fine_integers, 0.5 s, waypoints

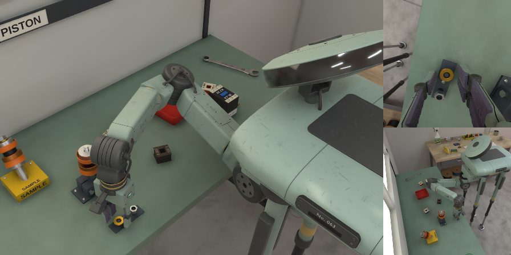R 435 308 35, 0 0 -100, 95 31 0, 42. Base. Camera -133 660 978, 50 -53 -69, -70 -71 4
43531,30830,3528,18436,25430,37,4244,0,0,0

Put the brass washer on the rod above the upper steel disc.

43514,30834,3534,18430,25435,34,1841,3,-1,-1
